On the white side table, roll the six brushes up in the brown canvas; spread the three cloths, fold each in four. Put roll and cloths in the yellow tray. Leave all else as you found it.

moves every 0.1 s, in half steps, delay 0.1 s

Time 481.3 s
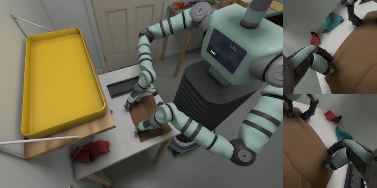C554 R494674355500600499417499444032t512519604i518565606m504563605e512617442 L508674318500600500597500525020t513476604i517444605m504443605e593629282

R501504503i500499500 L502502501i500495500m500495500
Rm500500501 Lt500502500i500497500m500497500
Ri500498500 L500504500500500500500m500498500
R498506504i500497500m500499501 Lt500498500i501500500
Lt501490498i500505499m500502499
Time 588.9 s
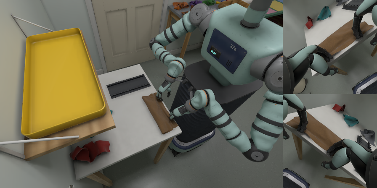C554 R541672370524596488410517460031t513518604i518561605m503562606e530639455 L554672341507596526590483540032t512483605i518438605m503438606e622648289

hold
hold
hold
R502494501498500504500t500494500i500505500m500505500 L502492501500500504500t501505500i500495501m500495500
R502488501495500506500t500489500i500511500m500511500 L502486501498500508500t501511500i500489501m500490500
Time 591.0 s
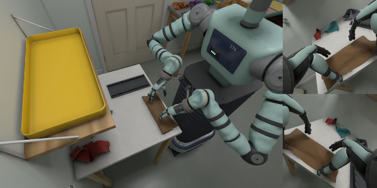C554 R528662362512596474409500459075t513496604i518583605m503583606e525634454 L540662337489596526591500541076t512505605i518417605m503417606e616644285

L492496498
R500496500
L502496501
hold
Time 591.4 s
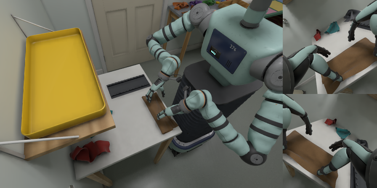C554 R526661361512596474409500459075t513496604i518583605m503583606e524633454 L537661336488596527591500541076t512505605i518417605m503417606e615643285

R500498500t500501500 L502498501499502502500t501499500i500501500m500501500
R497500496504494502500t500505501i500497501m500499500 L498502499496506500500t501495501i500504501
R495504493506488505500t500501500i500499500 L493504496492512498500t500499500i500501500
R492508489508484506500 L489508495490516497500t500494501i500504501m500501500
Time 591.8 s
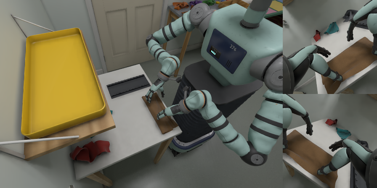C554 R526662360512596476410500456072t513498605i518582606m503583606e523633453 L537662336489596525592500538072t513502605i518419606m503417606e614643284

R490512488510480507500e481478488 L489512495488520496500t500488501i500508501m500504500
R488514487510480507500e482478487 L488512496488520496500t500499500i500501500m500500499
R490514488511482505500e488484487 L487512496488520496500t500505499i500496499
R493512492509484504500 L491514496490516497500m500498500
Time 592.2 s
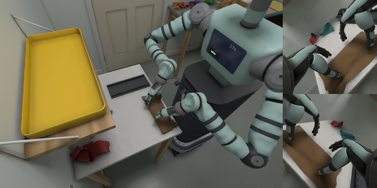C554 R523665358510598485417499444073t513497604i518582606m503582606e520629451 L534665335495598518597501524063t513496606i518423606m503419605e611640282

R496512496505490503500 L495512497494510499500
R499512497502496501500 L498512499
R501510498 L502512501
R500512500 L502512501500500500500
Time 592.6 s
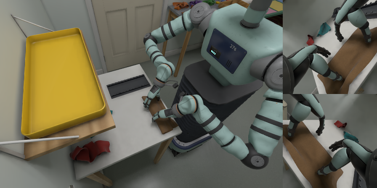C554 R522669357509599489421500439073t513497604i518582606m503582606e519628449 L533669334497599514598500518073t513503605i518418605m503418605e610638281

R502512501 L500512500
R502510501 L499510502
R502510501 L501508503
R502508501 L502508501
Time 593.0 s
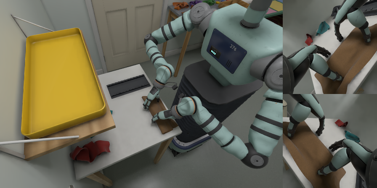C554 R522672357509599489421500439073t513497604i518582606m503582606e520629449 L532672334497599514598500517073t513503605i518418605m503418605e611639281

R502504501 L502506501
hold
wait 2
Rt500505500i500496500m500496500 Lt500496500i500505500m500505500
hold
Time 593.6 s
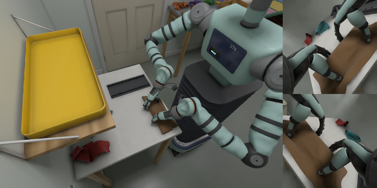C554 R522673357509599489421500439073t513497604i518582606m503582606e521630449 L532673334497599514598500518073t513503605i518418605m503418605e612640282

Rt500505500i500496500m500496500 Lt500496500
Rt500505500i500496500m500496500 Lt500497500i500505500m500505500
Rt500505500i500496500m500495500 Lt500496500i500505500m500505500
Rt500505500i500496500m500495500 Li500505500m500505500
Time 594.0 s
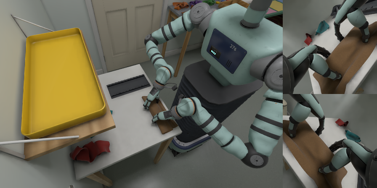C554 R522673357509599489421500439062t513503605i518577606m503578606e521630449 L532673334497599514598500518063t513498605i518423605m503423605e612640282

Rt500504500i500496500m500495500 Lt500497500i500505500m500505500
Rt500504500i500496500m500495500 Lt500497500i500505500m500505500
Rt500504500i500496500m500495500 Lt500497500i500505500m500505500
Rt500504500i500496500m500495500 Lt500497500i500505500m500505500
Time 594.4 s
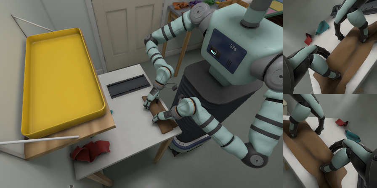C554 R522673357509599489421500439052t513508605i518572606m503572606e521630449 L532673334497599514598500518053t513495605i518430605m503429605e612640282

Rt500504500i500496500m500495500 Lt500497500i500505500m500505500
Rt500504500i500495500m500495500 Lt500496500i500505500m500505500
Rt500504500i500495500m500494500 Li500505500m500505500
Rt500504500i500495500m500494500 Lt500496500i500505500m500505500
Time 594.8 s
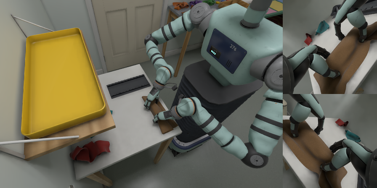C554 R522673357509599489421500439043t513511605i518568606m504566606e521630449 L532673334497599514598500518044t513492605i518435605m503435606e612640282

Ri500495500m500494500 Lt500496500i500505500m500506500
Ri500495500m500494500 Li500506500m500506500
Rt500505500i500494500m500494500 Lt500495500i500506500m500506500
Rt500505500i500494500m500494500 Lt500495500i500506500m500506500
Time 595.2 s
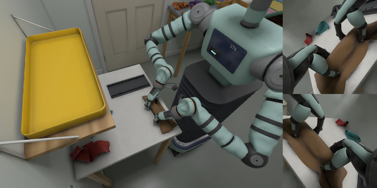C554 R522673357509599489421500439035t513514605i518563606m504560606e521630449 L532673334497599514598500518035t513488605i518440606m504442606e612640282

Rt500505500i500494500m500494500 Lt500494500i500506500m500506500
Rt500505500i500494500m500493500 Lt500494500i500506500m500506500
Rt500506500i500494500m500493499 Lt500494500i500507500m500506500
Rt500506500i500493500m500493499 Lt500493499i500507499m500506499
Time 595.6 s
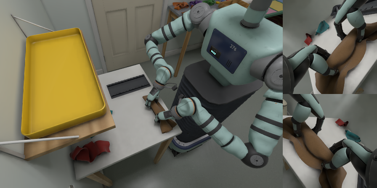C554 R522673357509599489421500439025t513518605i518556606m504553606e521630449 L532673334497599514598500518024t513484605i518446606m504449606e612640282

Rt500507499i500493499m500493499 Lt500493499i500508499m500506499
Rt500503499i500493499m500497499 Lt500492499i500508499m500506499
Rt500504499i499496499 Lt500498500i499502500m500506500
Rt500509498i499495498m500497498 Lt500493499i499505498m500502499
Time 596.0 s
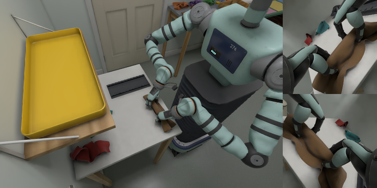C554 R522673357509599489421500439018t513519605i518550606m503549606e521630449 L532673334497599514598501518016t513481605i519451606m503454606e612639282

Rt500512498i499494498m500496498 Lt500488498i499508497m500504498
hold
hold
R499504502
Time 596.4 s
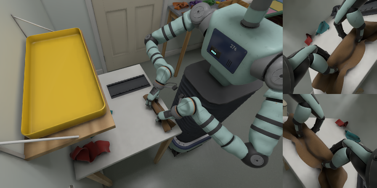C554 R522672357509599489421500439017t513519605i518550605m503549605e521630449 L532673334497599514598501518013t514480605i518453606m503455605e611639282

hold
hold
hold
hold
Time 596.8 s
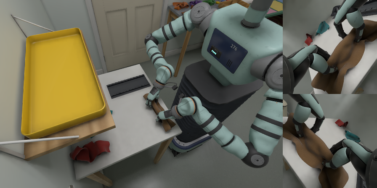C554 R522672357509599489421500439015t513521605i518548605m503548605e521630449 L533672334497599514598500518011t514478605i518454605m503456605e611639282

Rm500497499
Lt499491498
hold
hold
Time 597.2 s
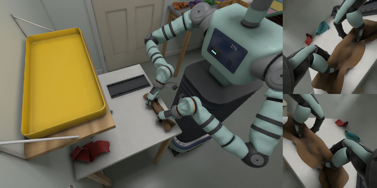C554 R522672357509599489421500439014t513522604i518548605m503548605e521629449 L533672334497599514598500518010t514478605i518454605m503456605e611639282

hold
R502504501 L501502498
R502502501 L501498498
R500498500 L500494500
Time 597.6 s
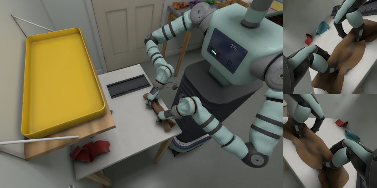C554 R522672357509599489421500439013t513522604i518549605m503548605e521630449 L533672334497599514598500518010t514477605i518454605m503456605e611639282

R499494502 L500490500
R501490503t500508498m500497499 L500484500t499491498i499506498
R502486501t500508498i500494498m500497499 L500482500t500490498i499507498m500503499
R502484501 L502482501t500490497i499508497
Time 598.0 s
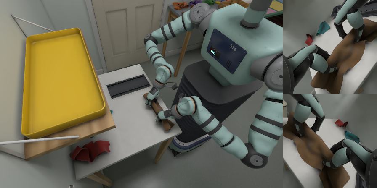C554 R522671357509599489421500439011t513524604i518549605m503546605e520629449 L532671334497599514598500518007t514475604i518454605m503458605e611639281

R502482501t500504499i500496499m500499500 L502480501t500489497i500509497m500502499
R500482500 L500480500i500510497m501502499
R498480499 L500480500
R498478499t500505499 L500478500
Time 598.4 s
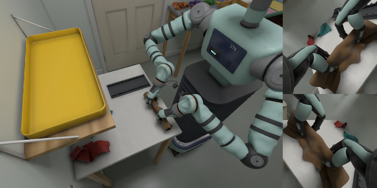C554 R521668356509599489421500439011t513524604i518549605m503546605e519628449 L532667334497599514598500518004t514473604i518454606m503459604e610638281

R498476499 L499476502
R497474501 L497474501
R500476500 L498476499
R498476499 L498478499t499490497
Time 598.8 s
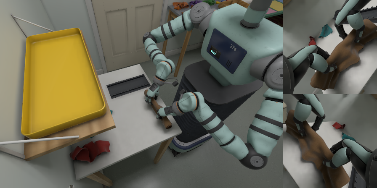C554 R521663356509599489421500439011t513523604i518548605m503546605e518626448 L531662333497599514598500518004t514473604i519455606m504460604e607636280

R498478499502498501500 L498478499
R498484499 L498482499
R500488500 L500486500
R499492502t500507499i500495499m500499500
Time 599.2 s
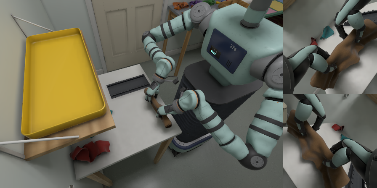C554 R520659356509599489421500438011t513523604i518548605m503546605e517624447 L531659333497599514598500518003t514473604i519455606m504460604e606635279

R501494503t500508498i499495498
hold
Rt499507498i499495498m500498499
R502498501t499506499i500495499
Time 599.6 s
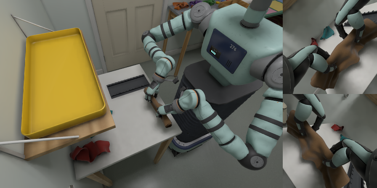C554 R520658356509599489421500438010t514524604i517549605m503545605e516623447 L530658333497599514598500518003t514473604i519454606m504460604e605634279

hold
hold
Rt500508499
Rt500509498i500494498
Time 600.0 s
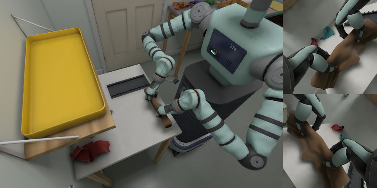C554 R520659356509599489421500438010t514523605i518548606m503544604e516623447 L530658333497599514598500518003t514473604i519454606m504460604e605634279

Rt500510498i500493498m501498500
Rt500512497i499492497m501497499
Rt500513496i499491497
Lm500501500
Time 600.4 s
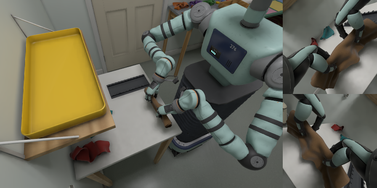C554 R520659356509599489421500438008t514525605i518547605m504543604e516623447 L530658333497599514598500518004t514473604i519454606m504460604e605634279

Rt500508498i500495499m500499500
Rt499502500i500499500m500501501
hold
Rt500504499i500497499m500499500
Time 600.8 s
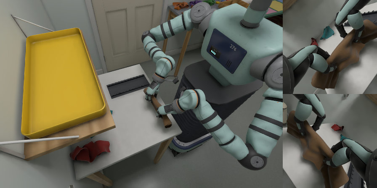C554 R520659356509599489421500438003t514528604i518545605m504543604e516623447 L530658333497599514598500518003t514473604i519455606m504461604e605634279

Rt500505499 Lm500501499
hold
hold
hold
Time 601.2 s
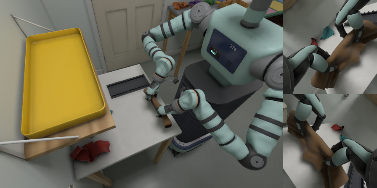C554 R520659356509599489421500438004t513527604i518545605m504542605e516623447 L530658333497599514598500518003t514473604i519455606m504461604e605634279

hold
R497488501498500504500 L499488502499502502500
R494478499497500505500 L495478502498502504500
R491468500496500507500 L491470500497500505500
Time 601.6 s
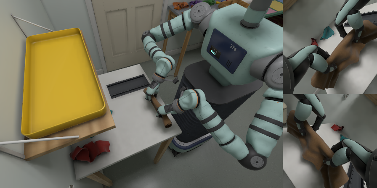C554 R519658356508599489421499438004t514527604i518545605m504542605e516623447 L530657333497599514598501517003t514473604i519455606m504461603e605634279

R489462499496500507500e487480500 L488464501496500507500
R487458498496500509500e486476497 L485458499496500509500e478482496
R485454499495500511500 L483452498495500511500e476478495
R483448498495500511500 L482448500495500511500t500490497
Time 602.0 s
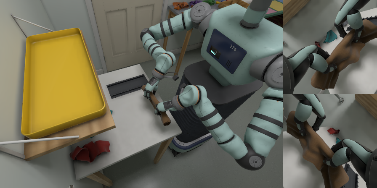C554 R517651355502599486421493439004t513527604i518545605m504542605e514619447 L527650333491599511598507517003t514473604i519455606m504461603e601632279

R481446497496500512500 L482446500495500511500
R480444499496500512500 L480444499495502511500
R480442499495500511500t500506498i500496499 L480442499495502511500
R479440496494500513500t500505499i500497499 L480440499495500511500
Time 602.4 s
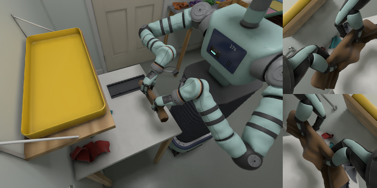C554 R512639355494598483422485439004t513527604i518545605m504542605e511614447 L522639332483598507597515517003t514473604i519455606m504461603e595627278

R479440496495500511500 L479440498496500512500
R479440498495500511500 L479442498496500512500
R479442498496500512500t500507498i499496499 L480442499495500511500
R481444497497498510500t500505499i499497499 L480444499496500509500
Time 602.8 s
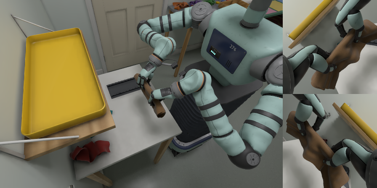C554 R506627354486597479424475440004t513527605i518544605m504542605e509607447 L517626331475597504596524516003t514473604i519455606m504461603e589621278

R481444497496498509500 L480446499496500509500
R483448498496500509500t500505499 L482448500496502509500
R483448498496500507500 L482448500496502507500
R483446498496500507500 L483446498496500507500
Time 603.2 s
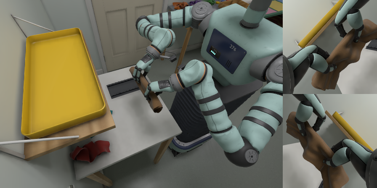C554 R501615353479595476426469440004t513527605i517544605m504542605e507601447 L512615331469595501594531515003t514473604i519455606m504461604e584615279

R485446499496500507500 L485444499498500508500
R485444499496500507500 L484444501498500508500
R485442499498500508500 L484444501496500507500
R485442499498500508500 L485442499496500507500
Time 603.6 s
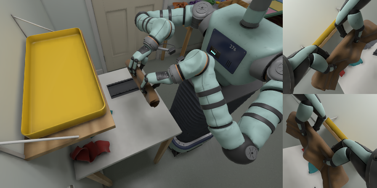C554 R497604353475593474428464441004t513527605i517545605m504542605e506595446 L507603330464593499592536515003t514473604i519455606m504461604e579608280

R485444499496500507500t500507498i500496499m500499500 L483442498496500507500
R483446498496500507500t500506499 L483446498496500507500
R483446498496500507500 L483446498497500505500
R484448496497500505500 L483448498497502505500
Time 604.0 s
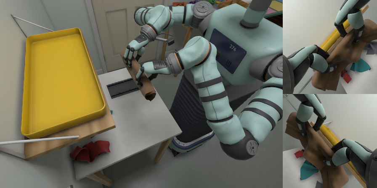C554 R492592352470591472430459442003t513527604i517545605m504542605e505589446 L503591329459591496590541514003t514473604i519455606m504460604e575601281

R482448496497500505500 L483450498497502505500
R480452495497500505500m500499500 L481452497499500506500
R479456496 L479456496
R479460496i500495499 L479460496499500502500
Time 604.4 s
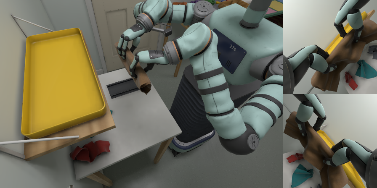C554 R488581351467589470431455443003t513527605i517545605m504541605e505584444 L498580329456590495589544513002t514473604i519455606m504461603e571594283

R479464494499500502500t500506498m500499499 L478464496
R477466493 L476466495499500502500
R475468492499500502500t500508498i500493498m500498499 L475468492
R471468490t500509498 L471470490
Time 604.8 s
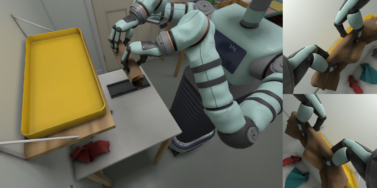C554 R482573350466589470432455443003t513527605i518545606m504541604e505580442 L492573327456589495588545513002t514472604i519455606m504461603e568589286

R470470489t500510497i499492497 L469470491
R467470490t500511497m500498499 L467472490
R466472488t500512497i499491497 L466474488
R466476488t501513496i500491496m500497498 L466476488
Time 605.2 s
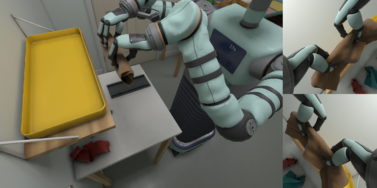C554 R474567347466589470432455443002t513528605i517545606m504541605e505577438 L484567325455589495588545513001t514472604i519456606m504461603e566584289

R466480488 L466478488
R464486487i499490496m500497499 L464484487
R464488487 L464490487
R465494485 L464496487
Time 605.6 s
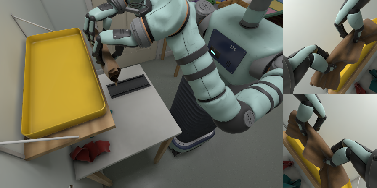C554 R465564344466589470432455443001t514529604i518545606m504540604e505575433 L476563322456589495588545513001t514472603i518456606m504461603e563580293

R463498484m500498499 L463498484500500500500
R462500483500500500500 L462500483
R460502482501500498500 L460502482501500498500
R458504481502500496500 L458506481502500496500
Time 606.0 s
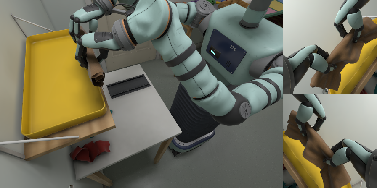C554 R456564341467589470431455443001t514529604i518545606m503539604e506574427 L467563318456590495589544513001t514472604i518456606m504461603e561577297

R458506481502500496500 L459506484502500496500
R464506482501500498500 L463506484501500498500
R470504485501500498500 L469504487501500498500
R477502488501500498500 L476502490501500498500
